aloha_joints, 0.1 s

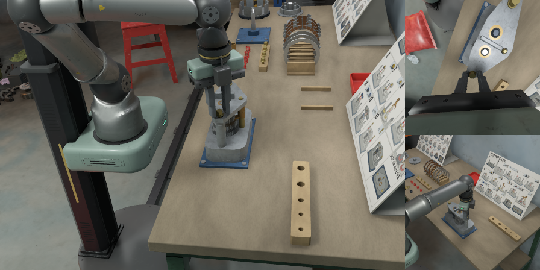R joints 102 41 99 108 -40 82 -115, 389 -225 141, 0 0 -100, 85 53 0, 22. Torso joints 342. Camera 550 -1071 638, -20 81 -55, 98 18 -9
[1.773, 0.709, 1.732, 1.884, -0.706, 1.435, -2.006, 0.20, 0.342]

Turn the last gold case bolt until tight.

[1.773, 0.708, 1.731, 1.884, -0.705, 1.434, -2.003, 0.04, 0.342]
